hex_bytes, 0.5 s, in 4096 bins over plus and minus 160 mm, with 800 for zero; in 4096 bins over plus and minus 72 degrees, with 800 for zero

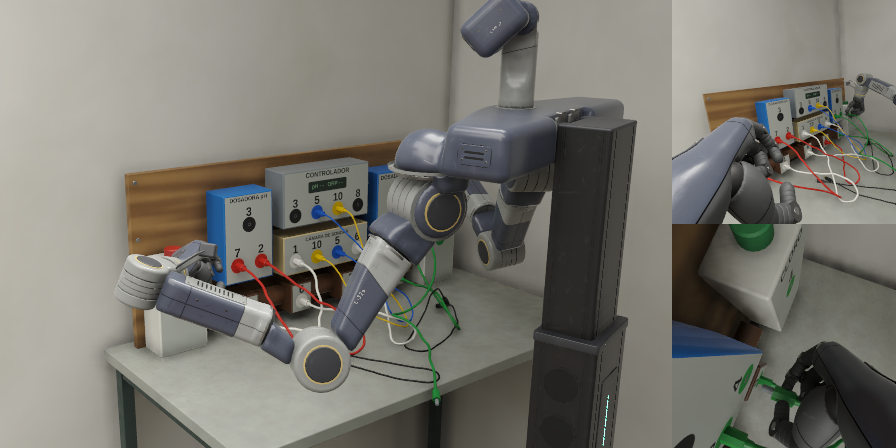R 215 598 2094, -71 70 -7, 59 65 48, 3, tips 18 34 106, 19 58 108, 6 45 63, -10 44 55, -22 42 50. L -196 475 1369, 50 66 56, 20 54 -82, 13, tips 17 -27 106, 17 -67 107, 6 -43 74, -10 -40 66, -22 -39 60. Base. Camera 769, 0 26 97, 100 -1 0

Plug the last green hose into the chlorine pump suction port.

89780184E7F080285FFFF800800800800800800800800800800800800800800800800800800800800800DDD800800800800800800800800800800800800800800800800800800
